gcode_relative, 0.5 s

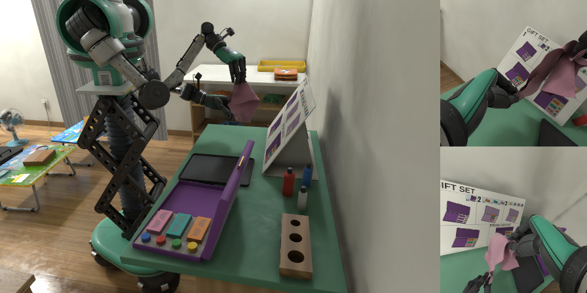R 508 -70 1084, 27 -1 -96, 68 -71 19, 0, tips 13 40 124, 20 52 126, 3 51 126, -13 47 122, -28 49 110. L 472 -23 930, 58 -68 -45, -76 -64 -2, 0, tips 13 -40 125, 22 -49 125, 5 -50 126, -13 -47 122, -27 -49 110. Base. Camera 499 -1200 1358, -6 89 -45, 100 6 -2

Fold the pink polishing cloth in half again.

T1 G91 G1 X-1.9 Y-15.6 Z-8.6 A4.1 B-2.7 C12.3 S0.2
T2 G91 G1 X-5.8 Y37.2 Z37.4 A13.3 B6.1 C-9.7 S0.0
T2 M100 (thumb) -0.5 2.6 1.4
T2 M100 (index) -0.1 -1.7 0.8
